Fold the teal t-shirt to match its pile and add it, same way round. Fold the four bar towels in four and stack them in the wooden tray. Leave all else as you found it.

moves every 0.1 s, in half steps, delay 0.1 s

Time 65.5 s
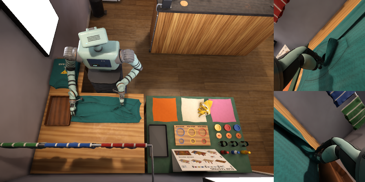C568 R364866331499582443499443418000t515537602i519548605m503545604e348835446 L480865358504597476485524596000t512455601i518454606m504466599e520835450

R500496503t501523488i498479490m501492496 L500496503
R500494507t500514494i498486494m501496498 L499494504t502501501i500508497m499492505
R501492508t498496500i499500498m500506500 L501494506t501513503i500498499m499487505
R501492506t498492502i500501500m500504501 L501494506t501513504i500499500m499488506
R501492506t498485502i501507500m500510501 L501494506t500518504i500494500m499483506
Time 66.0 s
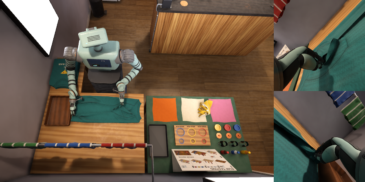C568 R364865332499582443499443418002t514534603i517549605m504549605e348835447 L480864359504597476485524596000t513460602i518452606m504460602e520834451

R500492507t499481502i501513501m500512501 L499496504t499520503i500490500m500484504
Rt500488501i500510500 L500496503t500516501i500488500m500487501
Rt500494500 Lt500510500m500491500
hold
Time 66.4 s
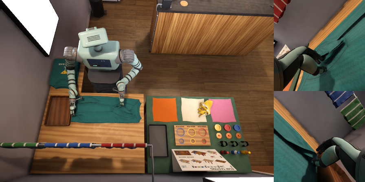C568 R364864333499582443499443418029t513519605i518560605m504560605e347835448 L480864360504597476485524596024t513479605i518442606m503443606e520834452

hold
hold
R502490504503500500500 L499492502503500500500
R503482507510500500500 L499486502506500502500
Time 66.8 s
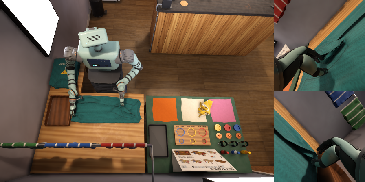C568 R364864333499582443499443418030t513518604i517561605m504561606e347835448 L480863360504597476485524596030t513482605i518439606m503440605e520834452

R502474511517500500500 L502478501509500501500
R504470515520500499500 L502474501512498501500
R504468515523500499500 L500472503513498502500
R504466515522500501500 L499472502513500502500
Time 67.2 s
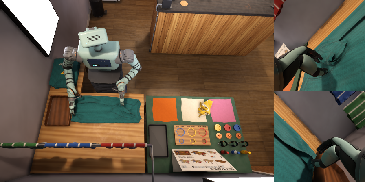C568 R365858337500590456499456410030t513518604i517561605m504561606e339831446 L480858361503599485484515597030t513482605i518439606m503440605e516836450

R504472512517500500500e474488481 L500478503512502501500
R504480508513500499500 L500484503507502500500e491504489
R504488505507500500500 L500490500504500501500e496502492
Le498500496
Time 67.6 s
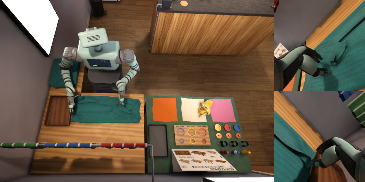C568 R366854339500594465499465406030t513518604i517561605m504561606e336829443 L480855361502600491485509598030t513482605i518439606m503440605e513837448

L502498501
hold
Lt500499500i499501500
L500496497500506500500
L499496492500514500500i500502500m500501500
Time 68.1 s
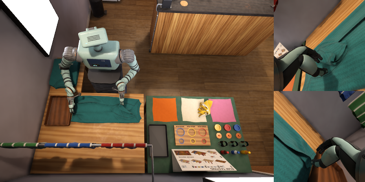C568 R366854339500594466499466406030t513518604i517561605m504561606e336829443 L480855361502600492485509598029t513482605i518440606m503440605e513837447

L499498484503522500500t500498500m500502500
L498498479503526500500t500497500i500503500m500503500
L497498476503530500500t500494499i500505499m500502499
L496498478506530499500t500498500i500503500m500502500
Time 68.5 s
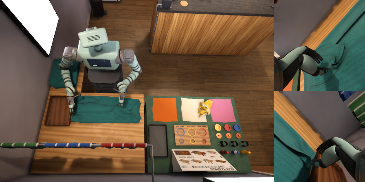C568 R366854339500594466499466406030t513518604i517561605m504561606e336829443 L479855356501600493505507600023t513478604i518444606m503442605e521836440

L495498477506530499500t500496499i500504499m500502500
L493498475503530500500t501490497i500507498m500504499
L493498475503532500500t499500500i500501500m500501500
L493498475504532501500t500495499i500504499m500502499
